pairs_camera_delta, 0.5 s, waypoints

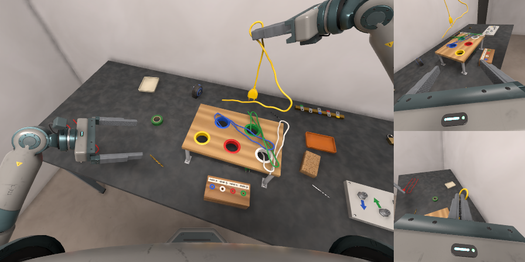R 175 -280 506, -58 -23 78, 74 -55 39, 3. L -206 24 594, 87 0 50, 31 78 -55, 128. Base. Head 0 54. Camera 744, 0 -58 -82

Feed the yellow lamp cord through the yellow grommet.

R: position x=-40 y=+26 z=-19 rotation rx=+0.0 ry=-14.4 rz=-19.8 grip=-3 | L: position x=+0 y=+0 z=+0 | base forward=+0 left=+0 turn_left=+0.0 | head pan=+0.0 tilt=-0.1
